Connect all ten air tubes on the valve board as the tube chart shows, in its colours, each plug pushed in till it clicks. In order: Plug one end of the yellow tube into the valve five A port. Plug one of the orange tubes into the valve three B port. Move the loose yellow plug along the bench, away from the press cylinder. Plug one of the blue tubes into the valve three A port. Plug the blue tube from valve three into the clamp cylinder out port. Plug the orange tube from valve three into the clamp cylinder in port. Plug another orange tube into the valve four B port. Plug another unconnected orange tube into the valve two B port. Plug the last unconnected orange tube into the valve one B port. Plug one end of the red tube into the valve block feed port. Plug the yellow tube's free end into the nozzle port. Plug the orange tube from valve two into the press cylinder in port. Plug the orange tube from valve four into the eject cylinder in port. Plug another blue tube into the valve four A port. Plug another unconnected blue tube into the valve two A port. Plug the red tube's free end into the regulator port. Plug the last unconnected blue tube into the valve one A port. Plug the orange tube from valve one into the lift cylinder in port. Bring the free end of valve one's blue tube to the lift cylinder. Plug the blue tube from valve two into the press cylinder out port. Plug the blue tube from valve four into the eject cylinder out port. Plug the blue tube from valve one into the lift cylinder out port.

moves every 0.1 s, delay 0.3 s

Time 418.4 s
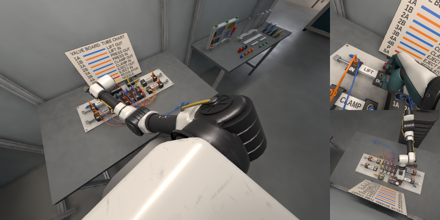C560 R394654363479597486443500582009t517530607i518564608m506544574r490540566l479539560e474603293 E455560

Rt500502500i500495500
R500499498t500502500i501495500
R500500498t500503500i501495500
R500502498i501495499
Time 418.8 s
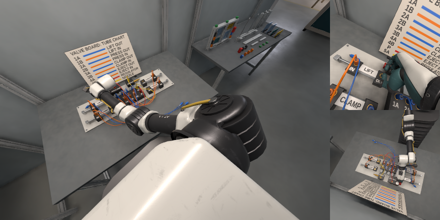C560 R394654363479597485442500582001t517534607i518558608m506544574r490540566l479539560e474603293 E455560

R501503499t500503499
R501504499t500503499
R501505499t500504500
R501506498t500504500
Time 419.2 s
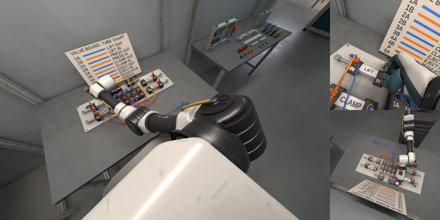C560 R394655363479597485442500582000t517537607i519552608m506544574r490540566l479539560e474603293 E455560

R500505499t500502500
R500505498t500502498i500497498m500500499r500500499l500500499
R499505498m500500497r500500497l500500497
R499505497t501502498
